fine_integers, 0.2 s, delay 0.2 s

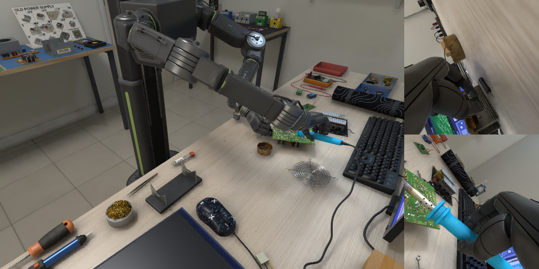R 702 -116 106, 39 26 -88, 30 87 39, 16, tips 13 23 104, 18 51 106, 3 51 106, -11 50 103, -23 47 92. L 554 -37 20, 87 28 -40, -29 96 5, 0, tips 13 -30 105, 13 -49 105, 5 -37 57, -8 -35 51, -18 -33 46. Base. Camera 689 -849 553, -39 72 -57, 88 48 -1
70177,-11630,10617,5320,26981,4868,1570,1293,2307,10426,1785,5136,10573,337,5139,10555,-1080,5024,10271,-2279,4741,9177,55409,-3740,2043,-2582,19778,2399,3,1309,-3026,10472,1345,-4898,10511,542,-3679,5748,-820,-3466,5092,-1755,-3319,4647,0,0,0

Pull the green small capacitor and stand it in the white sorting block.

70362,-11708,11815,5306,26984,4868,55,1194,3742,10015,1686,4226,10279,367,4847,10428,-1114,4867,10186,-2270,4766,9174,53332,-4373,4792,-2612,19966,2348,0,1381,-3520,10345,1411,-4452,10372,535,-3672,5775,-830,-3433,5108,-1723,-3316,4641,-2,2,0
